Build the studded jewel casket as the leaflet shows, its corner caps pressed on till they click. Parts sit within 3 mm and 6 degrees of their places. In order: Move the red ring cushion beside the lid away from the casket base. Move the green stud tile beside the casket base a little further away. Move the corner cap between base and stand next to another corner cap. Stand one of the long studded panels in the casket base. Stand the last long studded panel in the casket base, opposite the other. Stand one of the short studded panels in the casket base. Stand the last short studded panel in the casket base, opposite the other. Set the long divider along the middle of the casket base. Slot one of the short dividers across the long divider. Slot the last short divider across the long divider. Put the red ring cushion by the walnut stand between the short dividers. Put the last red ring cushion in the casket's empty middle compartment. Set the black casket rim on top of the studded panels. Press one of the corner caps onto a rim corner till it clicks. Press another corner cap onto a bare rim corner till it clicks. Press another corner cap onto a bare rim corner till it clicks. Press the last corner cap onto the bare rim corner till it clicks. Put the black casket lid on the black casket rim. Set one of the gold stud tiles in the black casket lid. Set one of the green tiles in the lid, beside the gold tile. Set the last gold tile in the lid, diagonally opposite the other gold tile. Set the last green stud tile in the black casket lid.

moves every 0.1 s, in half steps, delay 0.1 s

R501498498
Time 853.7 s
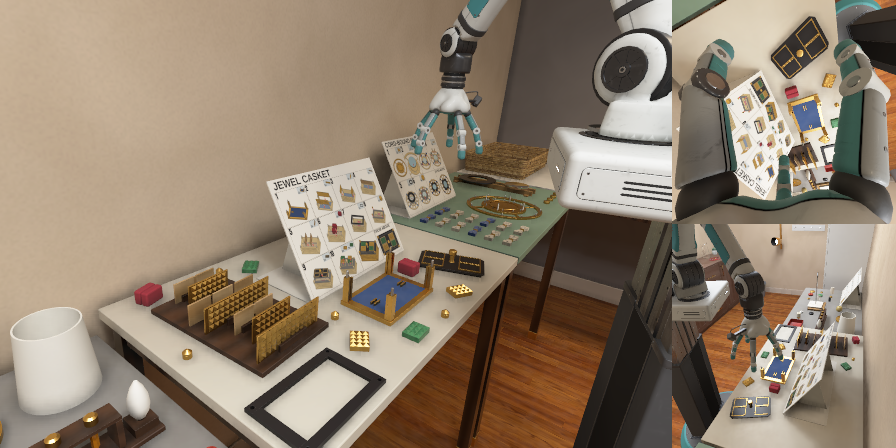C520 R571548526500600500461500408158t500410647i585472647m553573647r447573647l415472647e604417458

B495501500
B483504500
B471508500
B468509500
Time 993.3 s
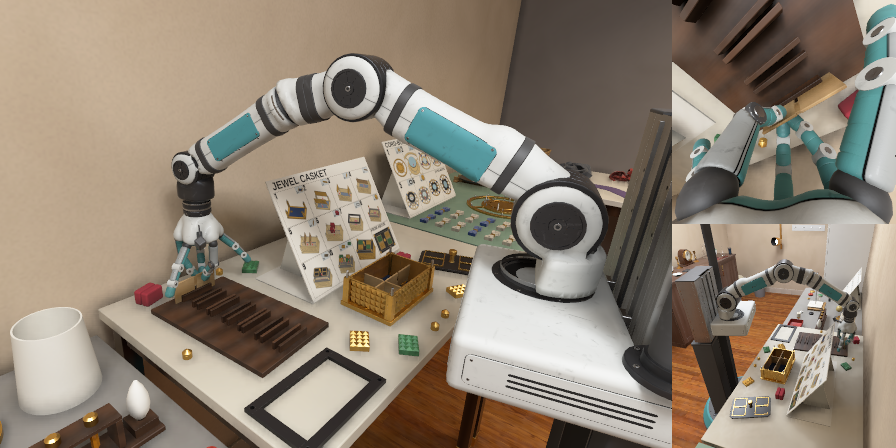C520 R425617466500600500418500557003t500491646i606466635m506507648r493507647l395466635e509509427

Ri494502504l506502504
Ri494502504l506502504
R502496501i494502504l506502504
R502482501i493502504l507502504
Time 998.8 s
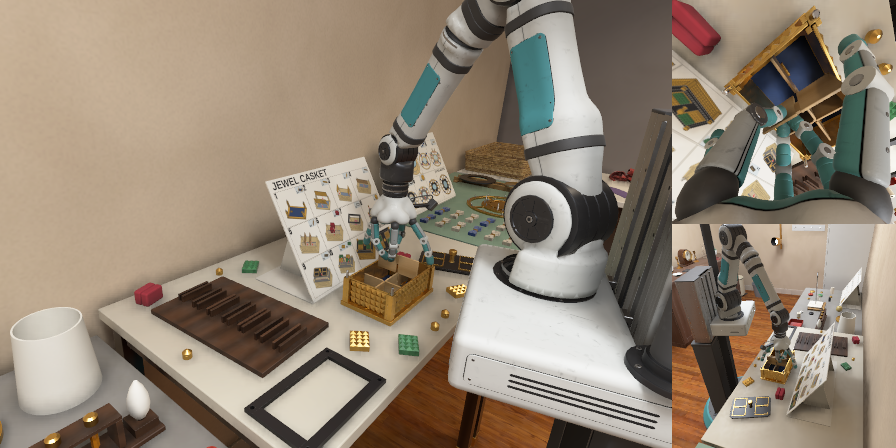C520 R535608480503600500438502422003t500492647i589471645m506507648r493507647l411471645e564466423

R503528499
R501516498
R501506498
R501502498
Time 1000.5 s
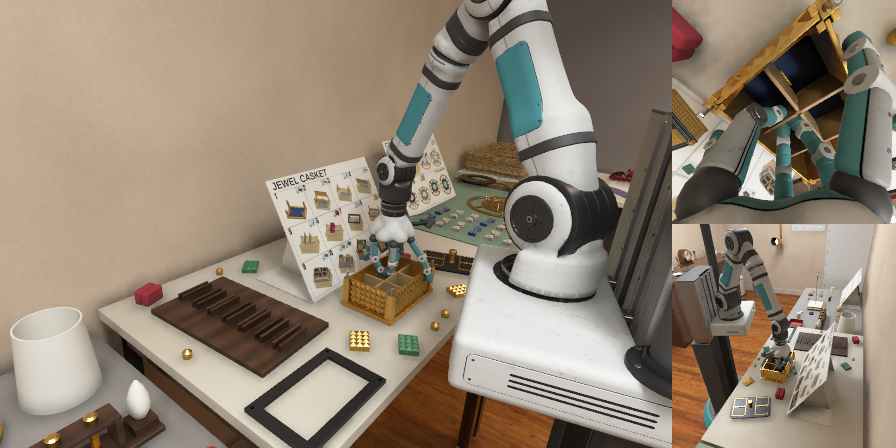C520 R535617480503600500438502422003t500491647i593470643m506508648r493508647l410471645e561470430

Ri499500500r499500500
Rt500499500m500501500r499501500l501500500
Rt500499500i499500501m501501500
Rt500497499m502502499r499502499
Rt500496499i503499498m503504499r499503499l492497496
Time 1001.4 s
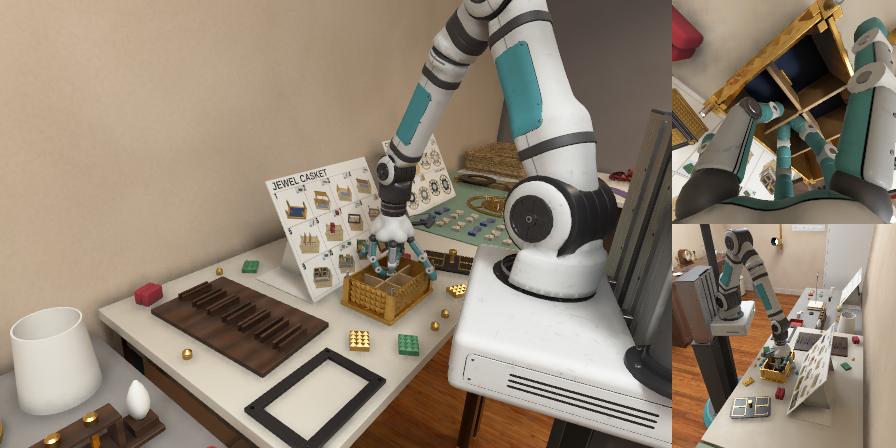C520 R535617480503600500438502422012t500486647i605466636m508511646r491512647l397466637e561470430

Ri506498495l493498494
hold
Rm502502501l498499498
R501496498i500500499
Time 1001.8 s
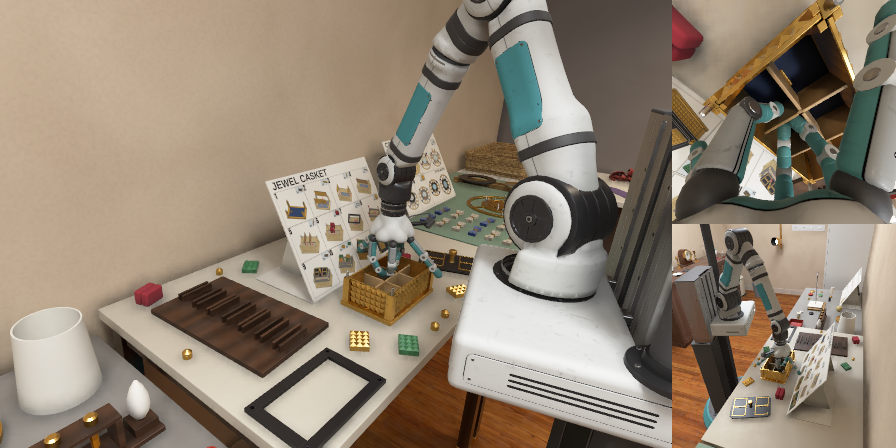C520 R535617480503600500438502422013t500486647i612463630m508511646r491512647l388464630e561470430

R501484498
R501468498502502501500i501500499m502501501
R491442495502508501500i502499498m500499500
R477424488499516502500t500498500i502499498m500501500r499501500
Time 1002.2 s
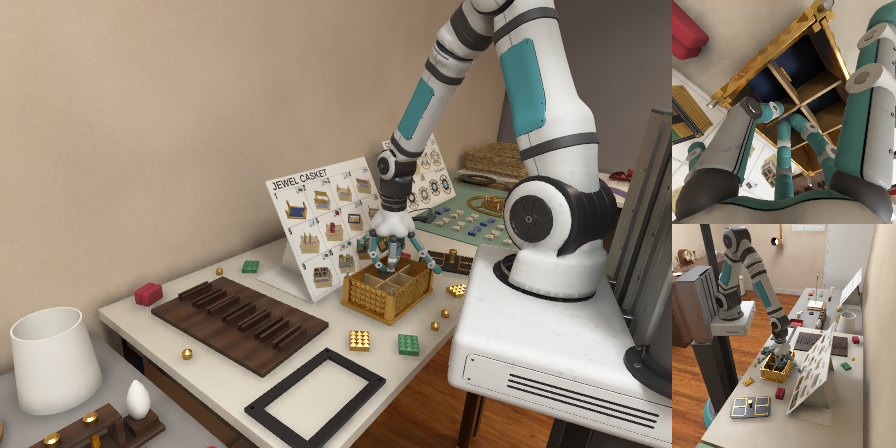C520 R535610479502600501436502423014t500486647i610464632m510513647r491512647l388463629e563467424

R441434475496540503500t500495500i504499496m502503500r497504500
R407460461495564504500t500491500m504506500r495507500
R389478453497574505500t500490500m506508500r494509500
R385482451497578505500t500489500m507509500r493510500
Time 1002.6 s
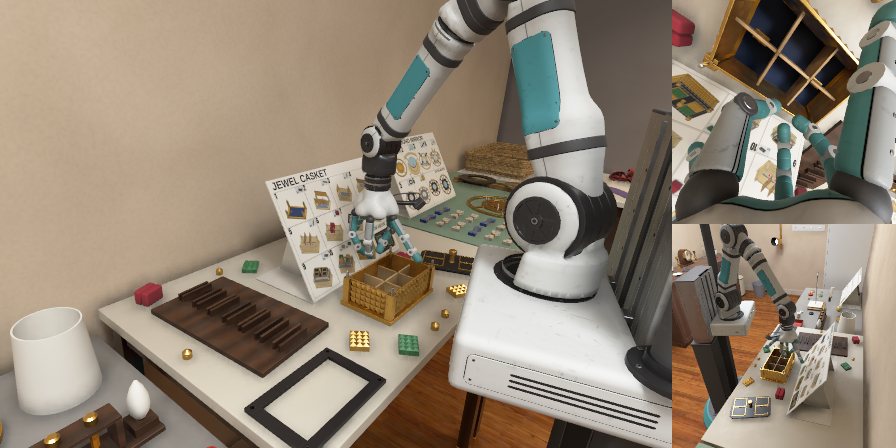C520 R517600472500600499411499455028t500477647i611464631m513517647r487518646l388463629e562465417

R387482452496578507500t500489500m507510500r493510500
R387482452498578508500t500491500m506508500r494508500
R389482453500576509500
R389484453501574507500
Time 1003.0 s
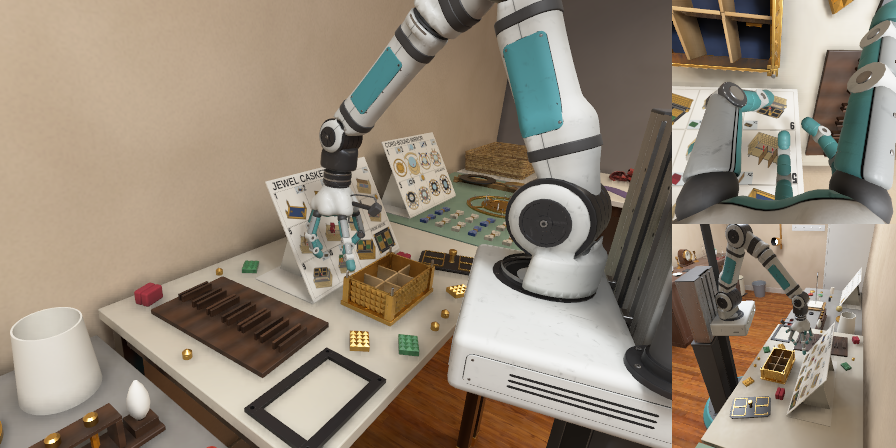C520 R490596460494600500402494517053t500465647i611464631m520528647r480528646l388463629e555466414

R387486456501570507500
R385490460502564508500
R382494465504554509500
R380498473504542509500
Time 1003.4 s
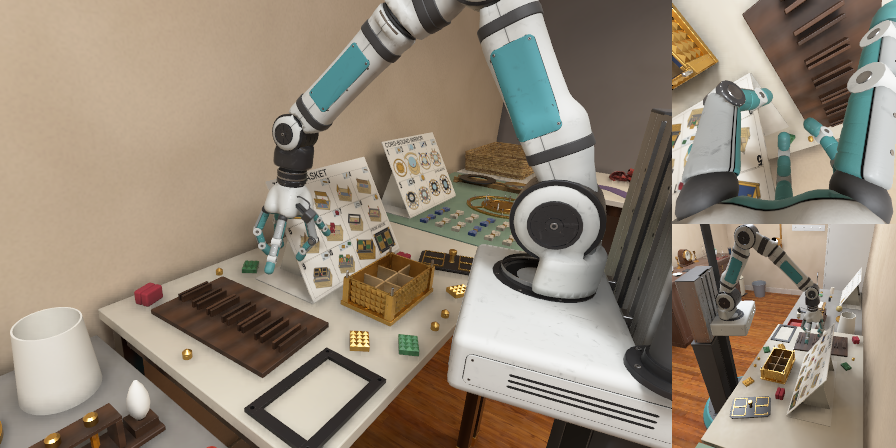C520 R468594453492599506416490554054t500465647i611464631m521528647r479528646l388463629e545469412

R379504484502530508500
R380510491503518506500
R379514500505502507500
R378518506507490508500
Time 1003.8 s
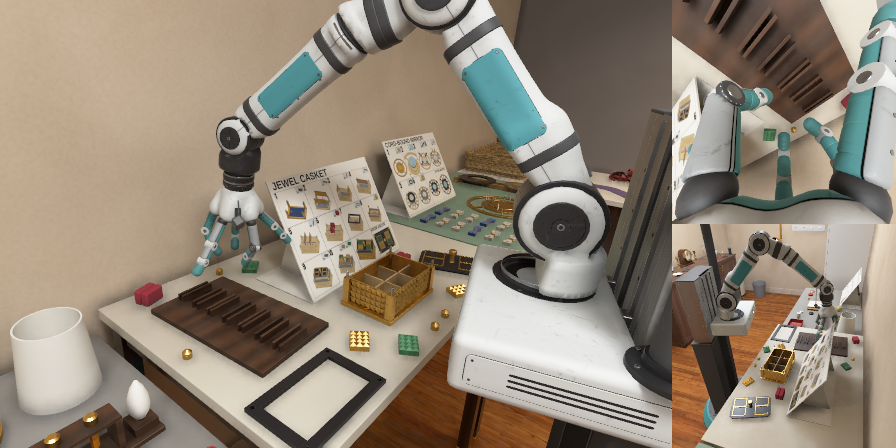C520 R442596450489599510425485565054t500465647i611464631m521528647r479528646l388463629e529479413

R380524514507480508500
R382528520505472507500
R385530523504468509500
R386530524504466509500
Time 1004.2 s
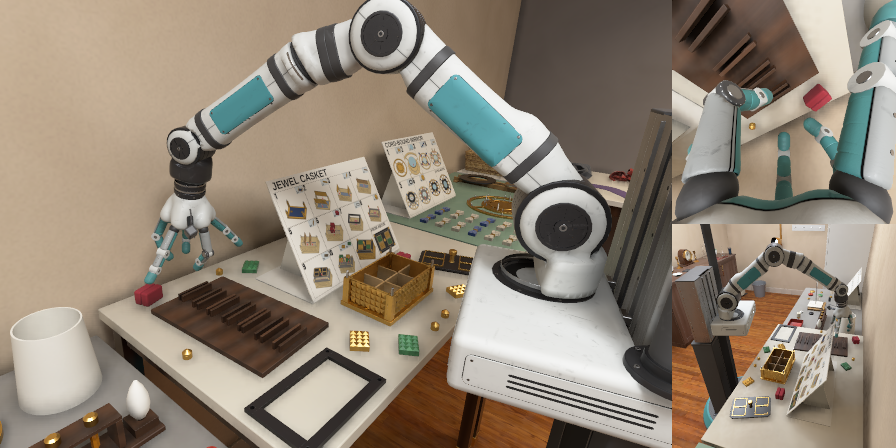C520 R413603454481598510415479548054t500465647i611464631m521528647r479528646l388463629e514495416

R399536522504470509500
R414544519502474508500
R448542512502484505500
R480536507503492504500
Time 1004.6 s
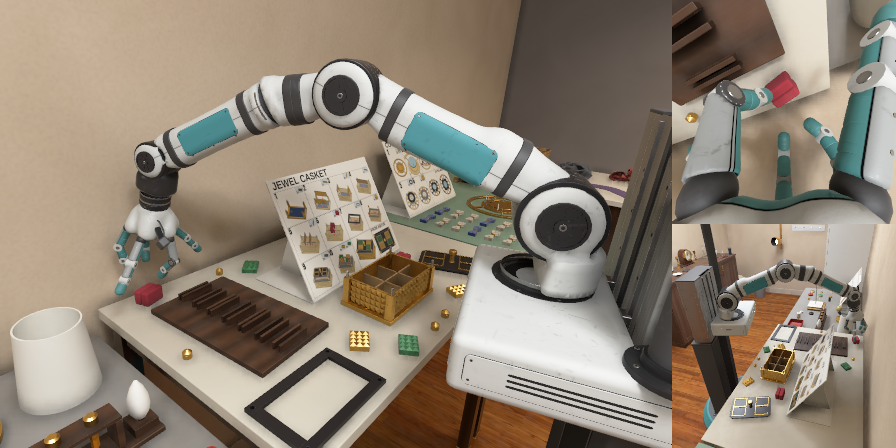C520 R398611457477597509409476535054t500465647i611464631m521528647r479528646l388463629e503515420

R498520504
hold
hold
hold
hold
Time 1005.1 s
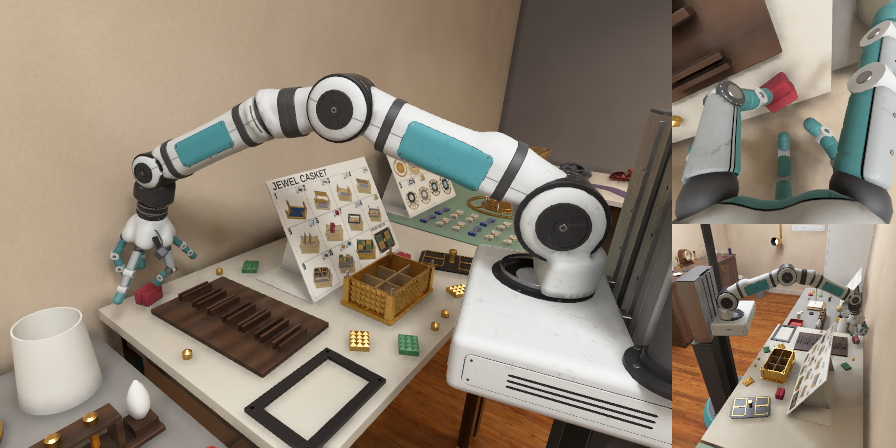C520 R397613457476597509409474533054t500465647i611464631m521528647r479528646l388463629e503516420

hold
R504496502
hold
hold
R504498502
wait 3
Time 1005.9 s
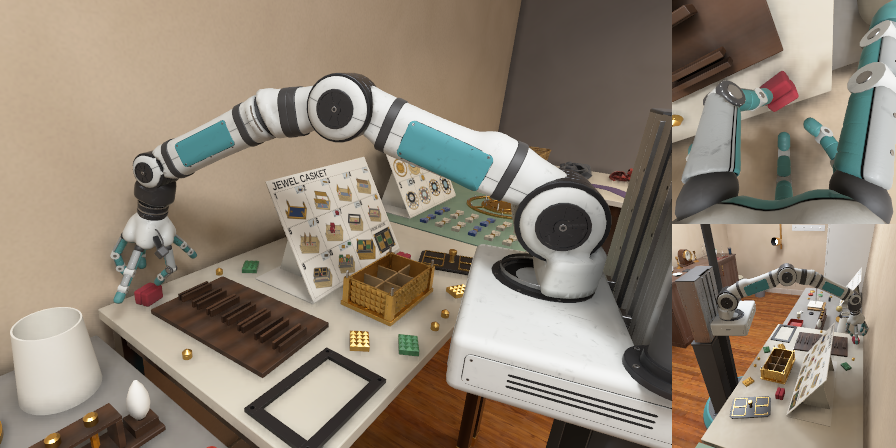C520 R397613457476597509409474533054t500465647i611464631m521528647r479528646l388463629e503516420

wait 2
R503508499
R504520500
R504536502
R502546501
R502542501
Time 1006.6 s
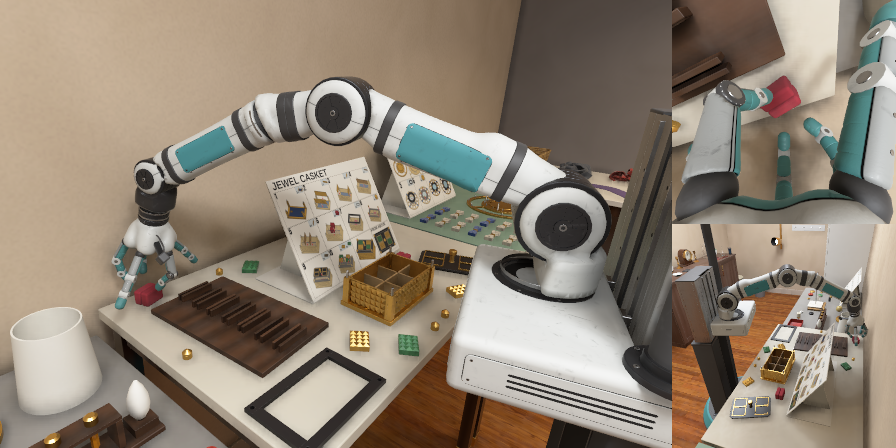C520 R397619457476597509409474533054t500465647i611464631m521528647r479528646l388463629e501520421

R503526499
R504510500
hold
hold
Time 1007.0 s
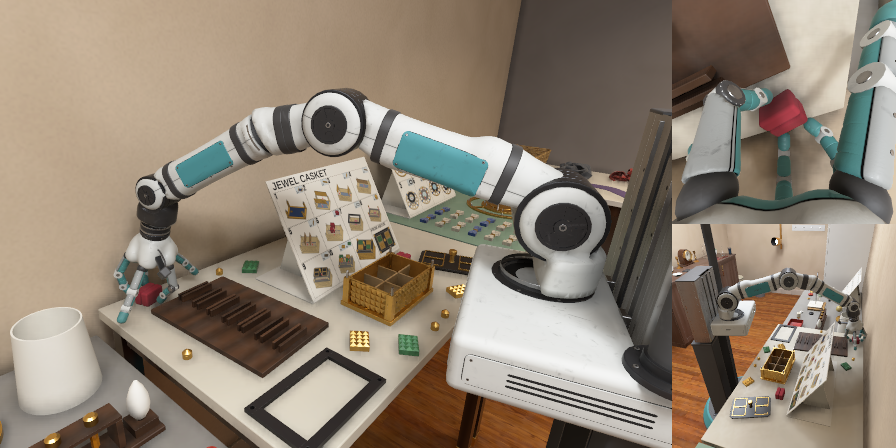C520 R397624457476597509409474533054t500465647i611464631m521528647r479528646l388463629e501522421

Rt500502500i502499498m499498500r501499500
Rt500506500m497496500r503496500
Rt500509500m495493500r505493500
Rt500510500m494491500r506492500
Rt500503500m498498500
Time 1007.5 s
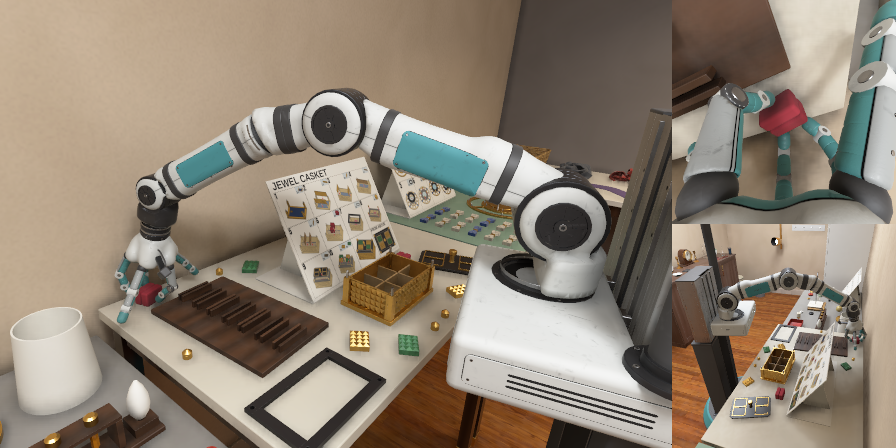C520 R397624457476597509409474533043t500471647i611464631m518524647r482524647l388463629e501522421

Rt500506497i500500499m497496497r503496498l501501501
Rt500513493i498501502m493491494r506492495l506502505
Rt500518490i495502504m491487492r508488492
Ri494502505l506502505
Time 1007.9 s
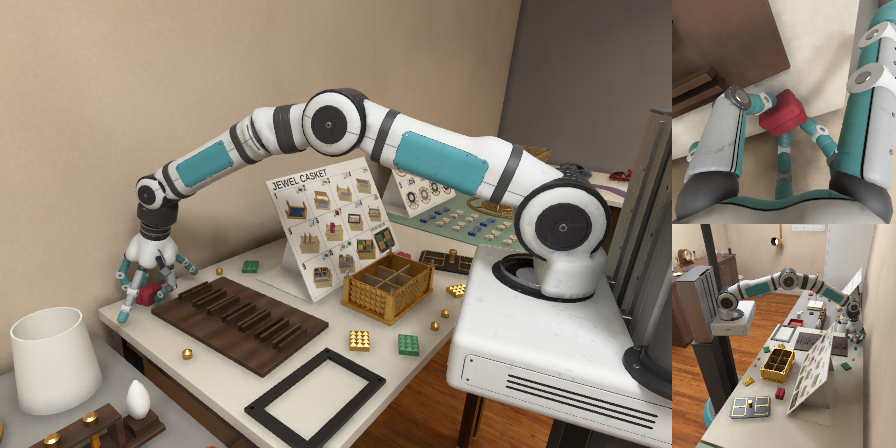C520 R397624457476597509409474533039t500473646i608465634m516523646r484523646l392465633e501522421

Rt500518491i494502505m492486493r508487493l506502505
Ri494502505m492487494r507488494l506502505
Rl506502504
Rl506502504
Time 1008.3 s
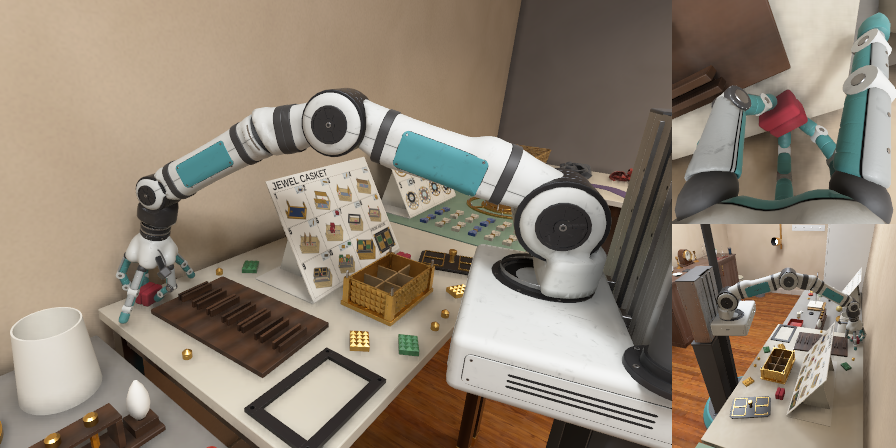C520 R397624457476597509409474533039t500473646i602467639m516523646r484523646l398467638e501522421

R502494501m493487494l506502504
R502482501l507502504
R504466500
R518440492500506500500m493486494l504502502
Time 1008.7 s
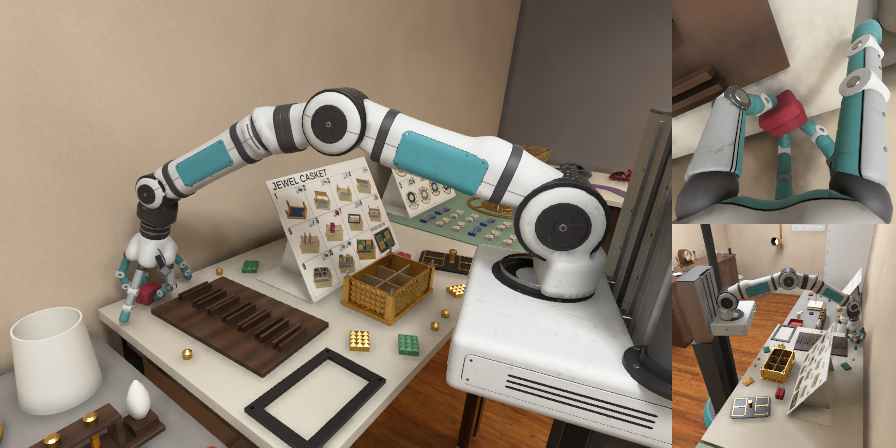C520 R397622457476597509409474533039t500473646i600468640m516522646r484523646l405469643e501520420

R534424480500514500500r506487494l504501502
R559436464500526500500
R580468450498534499500
R592488441498540499500
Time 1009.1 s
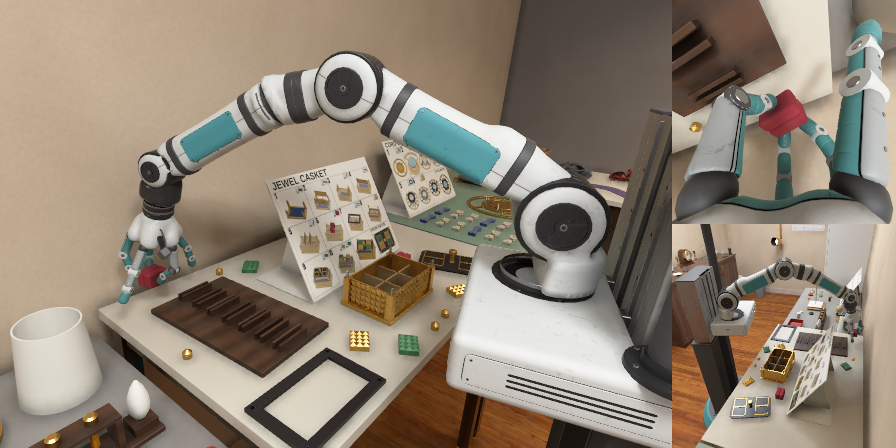C520 R406610452477596513415474546039t500473646i600468640m516522646r484522646l409470645e509501415

R600498434500546500500
R606502431500548500500
R609504430498548499500
R608504432499548497500
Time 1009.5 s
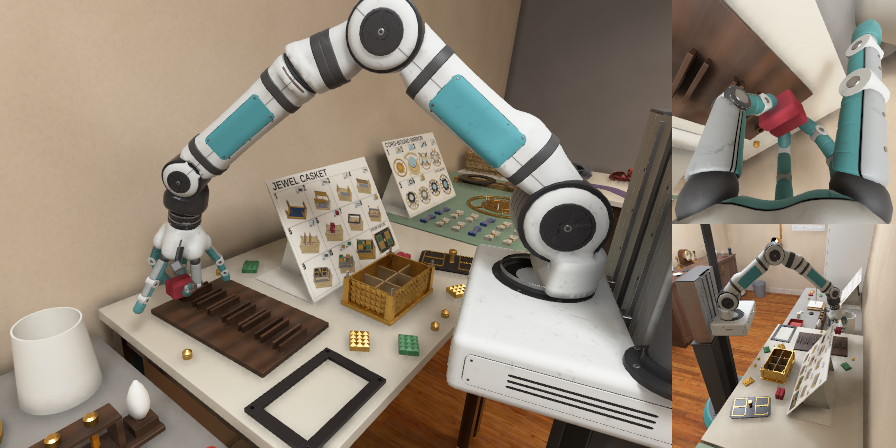C520 R428610437482596519435473571039t500473646i600468640m516522646r484522646l410470645e520485406

R607506433499548497500
R605506432498548499500
R606504431498548499500
R606504431501548498500m494486493r505487494l501501500
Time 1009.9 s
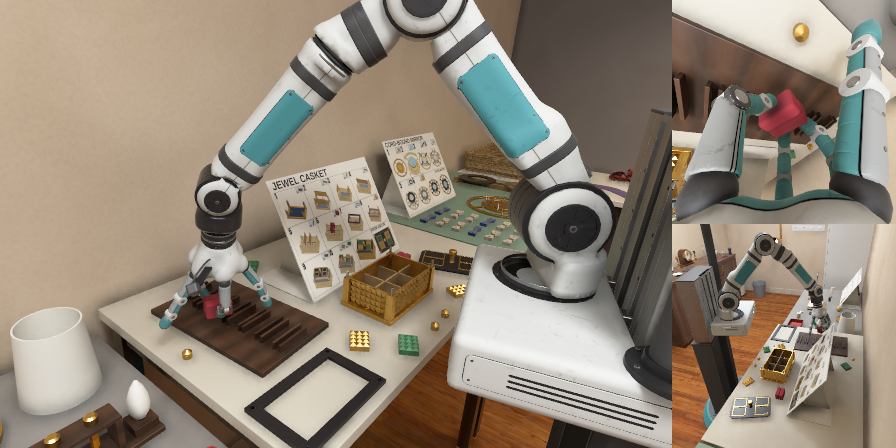C520 R450611423489597524463474589039t500473646i600468640m516522646r484522646l410470645e529476398

R605504432501550498500
R605506432498550499500
R608504432498548499500
R608504432498548499500
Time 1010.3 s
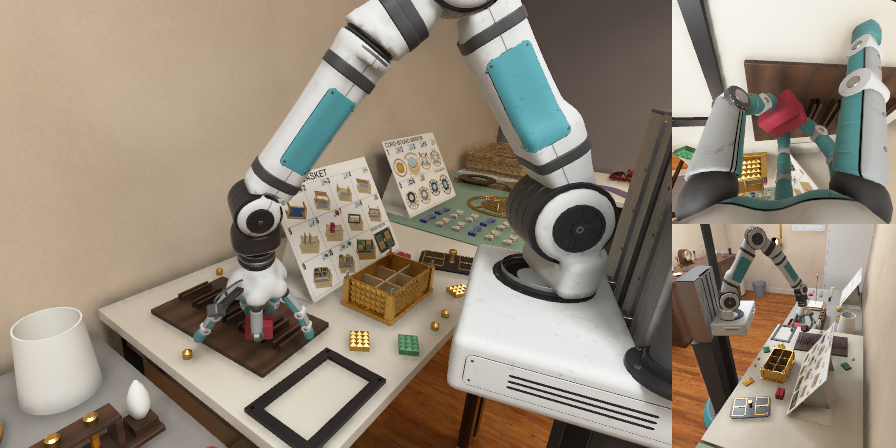C520 R473612408498596526497474596039t500473646i600468640m516522646r484522646l411471645e538470392

R605506432498548499500
R592522441498544499500m495486494
R571544454498534499500
R544552474499520497500
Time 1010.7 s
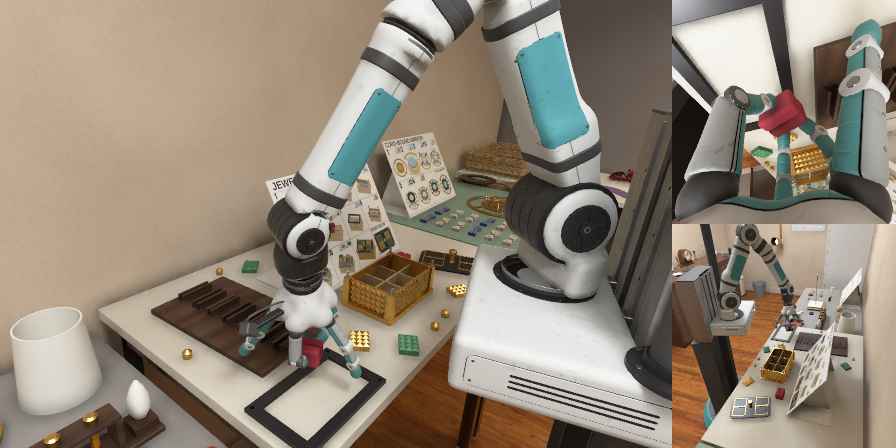C520 R494616395507597525528474592039t500472646i600468640m516522646r484522646l411471645e541469386

R519544490
R504528497498502499500
hold
hold
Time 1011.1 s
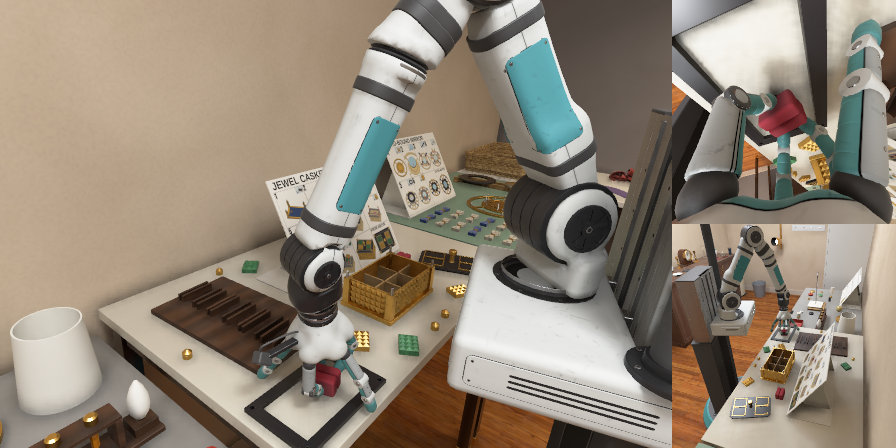C520 R498624392509597524533474591039t500473646i600468640m516522646r484522646l411471645e536472385

hold
Rm495487494r505488495
Rt500509497m498493498r502494498
Rt500499500m500499500r500499500
Rm500501500r500501500
Rm501501500r500501500
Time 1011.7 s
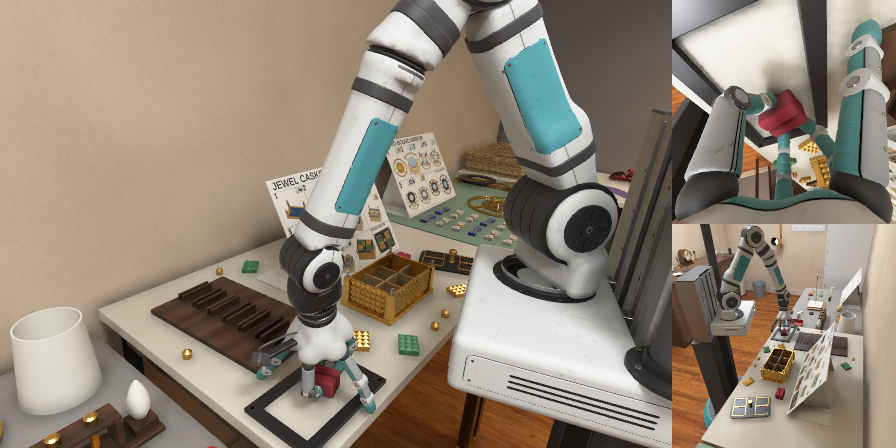C520 R498624392509597524533474591042t500470647i600468640m516523646r483523646l411471645e536472385

Rt500500499r499501499
Rt500499500i501500499m501501500l498499499
Rt500496500m503503500r497503500
Rt500496499
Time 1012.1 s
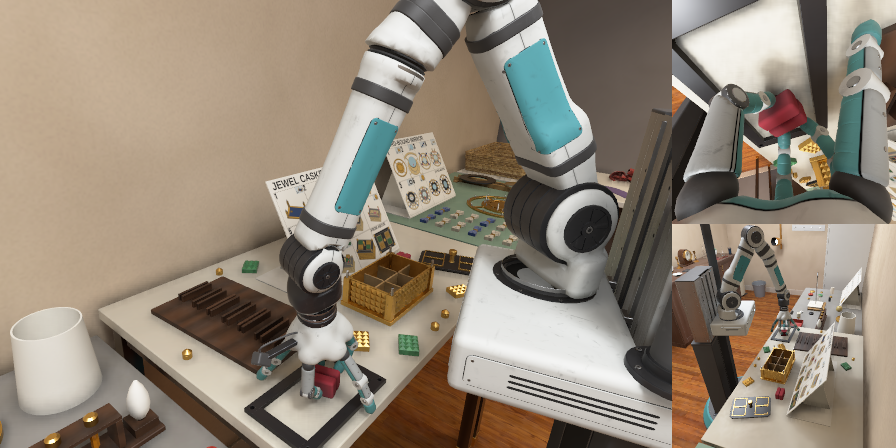C520 R498624392509597524533474591044t500469647i600468640m517524646r483524645l410471644e536472385

Rt500497500i503499498l496499498
Rt500499500i507497495l487496493
Ri509497493l484495490
Ri506498495l486495490
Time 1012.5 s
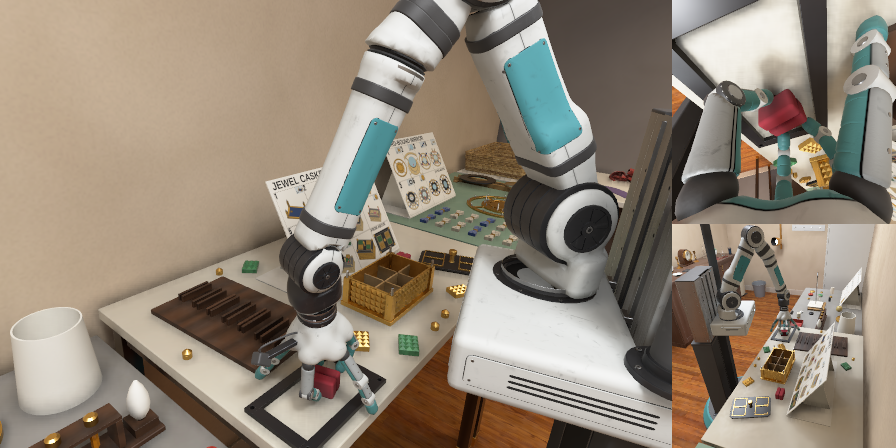C520 R498624392509597524533474591051t500466646i605466636m519527647r481527646l401468640e536472385

Ri504499496l490497492
Ri504499496l493498494
hold
R504490502i502499498l498499498
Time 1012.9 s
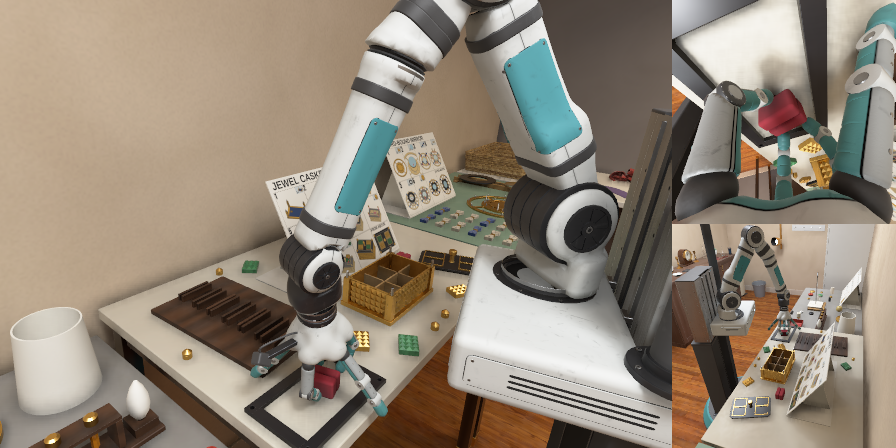C520 R498624392509597524533474591051t500466646i608465633m520527647r480527646l389464631e536472385

R504474502
R502446501
R502416501i504499496m501501500r499501501
R502414501494500503500t500499500m501502500r499502501
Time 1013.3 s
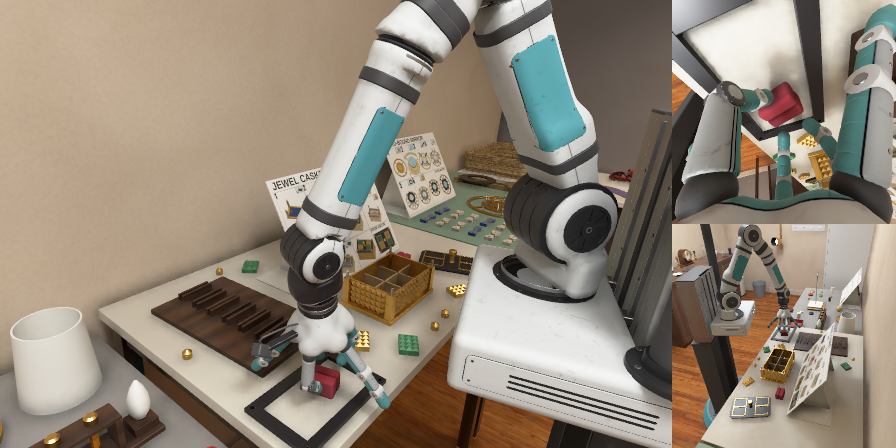C520 R498616392509597524533474591051t500466646i608465634m520527647r480527646l388463629e546467387

R503438504485500506500i506498494
R504466505478502506500i506498494
R504484505475502509500
R502500505476502510500i504499496
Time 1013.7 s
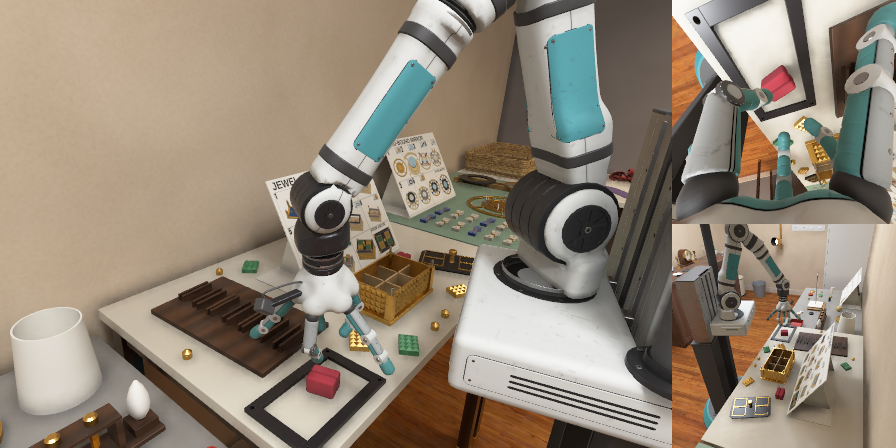C520 R498605392505599512535487593054t500465646i610464632m521529647r480528647l388463629e559462391

R502514505480500507500i504499496
R501526503488500505500
R502534501495500502500
R502526501
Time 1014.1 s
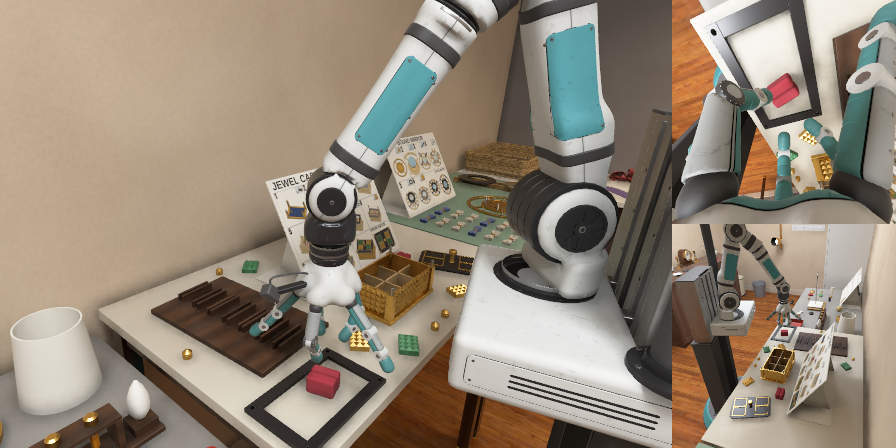C520 R498609393500600501535499594054t500465646i610464632m521529647r480528647l388463629e556463393

R502510501
hold
hold
hold
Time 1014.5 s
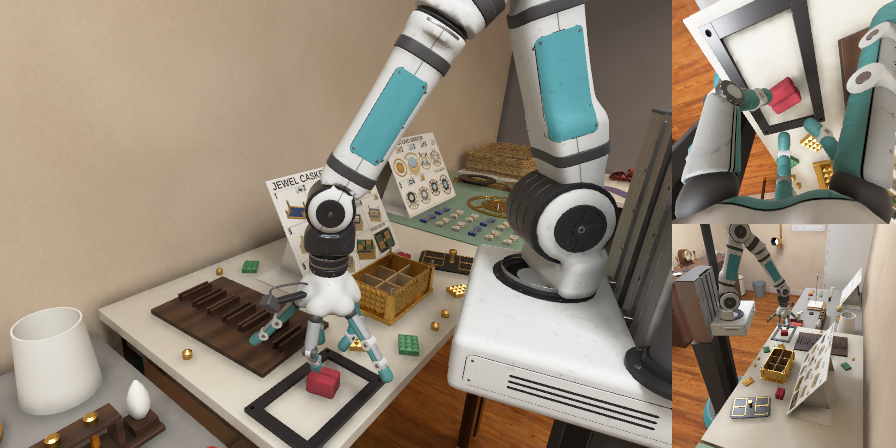C520 R498611393500600500535500594054t500465646i611464631m521529647r480528647l388463629e554464393

hold
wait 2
R502510501
R502522501
R502538501
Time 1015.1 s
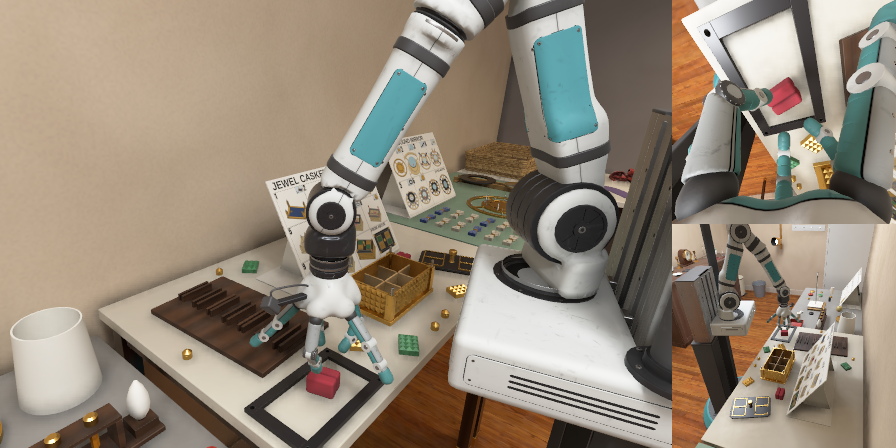C520 R498615392500600500535500594054t500465646i611464631m521529647r480528647l388463629e552464393

R502546501
R502540501
R502526501
R502512501
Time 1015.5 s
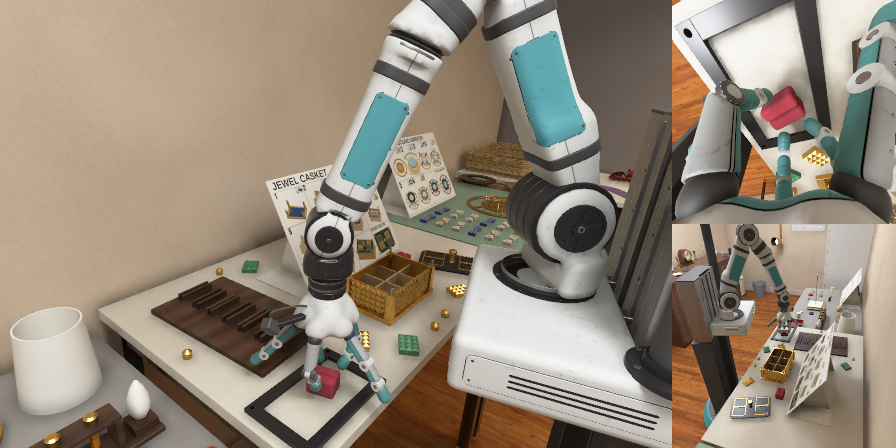C520 R498622392500600500535500594054t500465646i611464631m521529647r480528647l388463629e543468393

hold
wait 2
Rt500503500i502499498m498497500r502497500
Rt500507500m496494500r504494500
Rt500510500m494492500r506491500
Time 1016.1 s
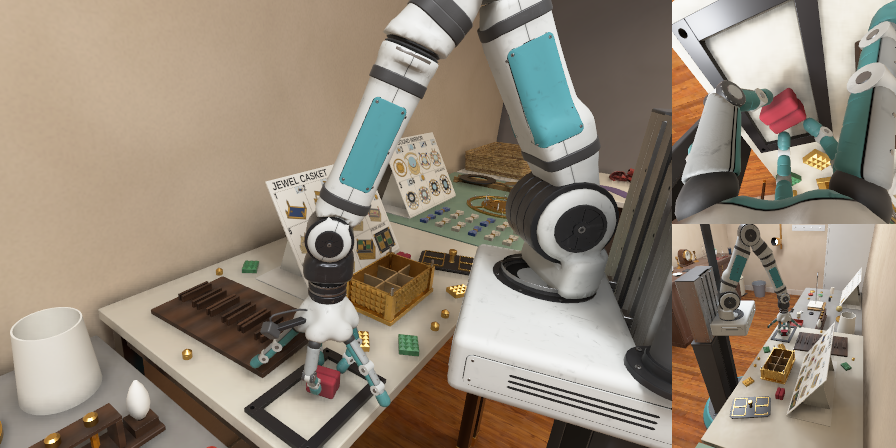C520 R498623392500600500535500594049t500468647i610464632m519526647r481526647l388463629e542468393

Rt500511500m494491500r507490500
Rt500499500m497495500r502498500
Rt500506497m497495497r504495497l501500501
Rt500513493i499500501m494491494r507490493l505502504
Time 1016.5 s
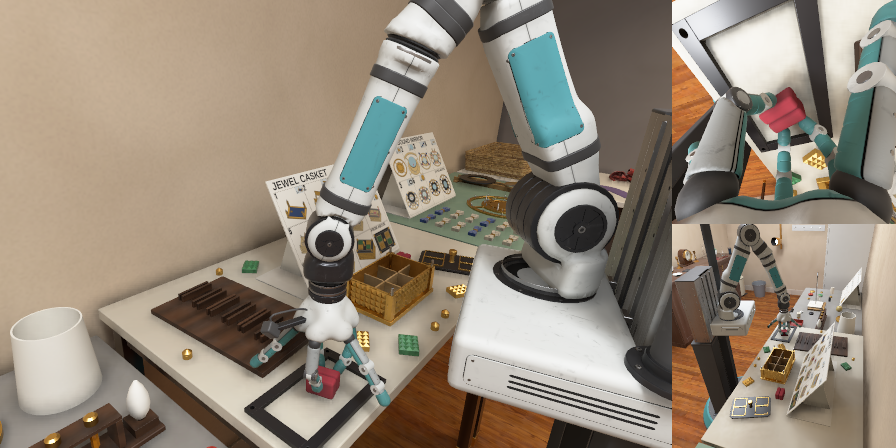C520 R498622392500600500535500594039t500471647i611464631m516522648r485522648l388463629e542468393

Rt500520490i495501504m492488492r509487492l506502505
Ri493502506r507488493l506502505
Ri493502505r507487494l506502505
Ri494502505m493488494l506502505
